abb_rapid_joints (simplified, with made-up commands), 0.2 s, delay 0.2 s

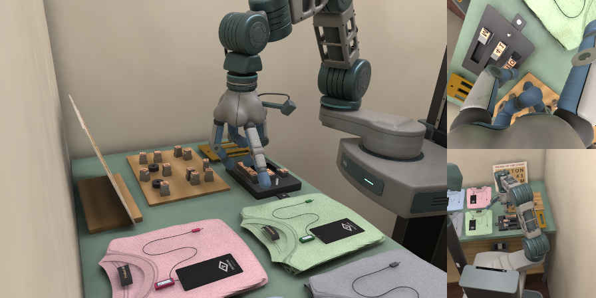R joints 62 -96 28 87 5 67 21, 491 78 68, -2 -6 -100, 99 15 -3, 20, tips 0 -20 158, 126 0 136, 0 20 158, 23 0 98. Torso joints 543. Base. Camera 650 702 353, -18 -91 -37, -98 19 2
MoveAbsJ [61.7,-96.3,28.3,87.0,5.2,67.3,21.0], v10, fine, tool0;
g_MoveTo 20.3;
Set_thumb [0.0,-19.7,158.0];
Set_index [126.2,0.0,135.8];
Set_middle [0.0,19.5,157.6];
Set_ring [23.4,0.0,98.0];
Set_torso [542.5];
Set_base [0.0,0.0,0.0];

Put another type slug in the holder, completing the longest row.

MoveAbsJ [49.2,-77.4,40.6,66.3,3.9,74.2,15.2], v500, fine, tool0;
g_MoveTo 20.7;
Set_thumb [0.0,-19.9,157.9];
Set_index [126.3,0.0,135.7];
Set_middle [0.0,19.8,157.6];
Set_ring [23.3,0.0,97.9];
